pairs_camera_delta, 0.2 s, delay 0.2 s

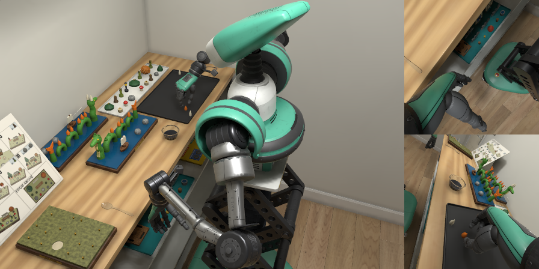R -77 -145 1792, -6 81 58, -78 32 -53, 14, tips 15 26 125, 15 67 125, 7 44 74, -10 40 66, -22 39 59. L -88 312 1321, 53 81 25, 61 -16 -78, 96, tips 15 12 123, 21 -106 124, 4 -106 125, -13 -107 122, -28 -104 102. Base. Camera 1035, 1 -79 -62

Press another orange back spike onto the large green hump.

R: position x=+0 y=+11 z=+9 rotation rx=+0.4 ry=+0.2 rz=-0.3 grip=+1 thumb thumb_x=+0 thumb_y=+0 thumb_z=+0 index index_x=+0 index_y=+0 index_z=+0 middle middle_x=+0 middle_y=+0 middle_z=+0 ring ring_x=+0 ring_y=+0 ring_z=+0 little little_x=+0 little_y=+0 little_z=+0 | L: position x=+0 y=+0 z=+0 | base forward=+0 left=+0 turn_left=+0.0
